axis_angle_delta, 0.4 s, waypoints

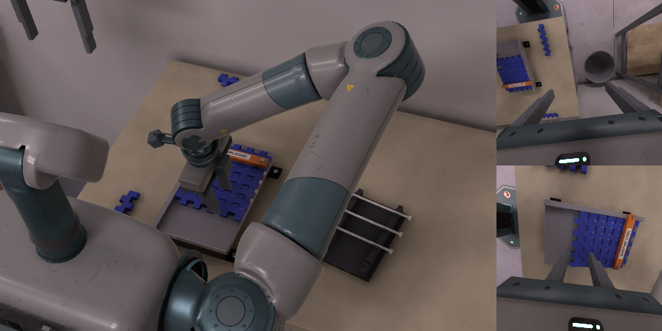R 430 -18 94, 17 0 -99, 98 -1 17, 45. L 548 361 310, 0 0 -100, 0 100 0, 128. Base. Camera -318 -479 1215, 57 30 -76, 38 -92 -8

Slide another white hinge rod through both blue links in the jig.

right position: 2.1 -16.1 -0.4; rotation: 0.02 0.78 -0.62 7.5; gripper: 2.4
left position: 0.0 -0.2 0.1; rotation: 1.00 0.01 -0.06 0.2
